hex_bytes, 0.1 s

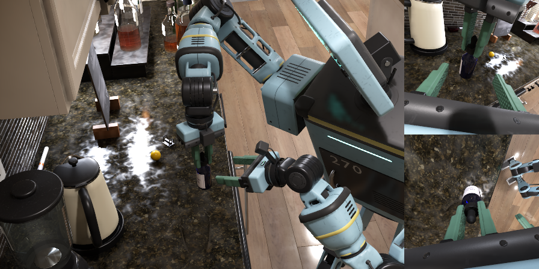R -54 844 1069, -1 100 1, 88 0 48, 22. L 14 851 1033, -80 31 51, 53 -1 85, 77. Camera 1039, -4 58 81, 100 7 0

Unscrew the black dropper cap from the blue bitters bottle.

7FF800800800800800E1D8008007FF8008008004CD
